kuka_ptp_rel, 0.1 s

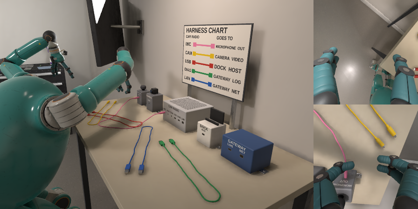R joints 140 17 -78 44 -74 100 152, 565 106 71, -4 1 -100, 5 100 1, 48, tips 0 -33 129, 12 32 131, -12 32 131. L joints 141 125 -65 126 -67 111 -35, 340 419 165, 24 9 -97, 33 -94 0, 126, tips 0 75 145, 12 -74 147, -12 -74 147. Torso joints 305. Base. Camera -184 -991 432, 65 69 -31, 73 -68 0

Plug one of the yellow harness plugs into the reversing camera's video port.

R: PTP_REL {A1 -0.42, A2 -0.99, A3 0.76, A4 0.34, A5 -0.19, A6 -0.90, A7 -7.08}
R: GRIP(47.5)
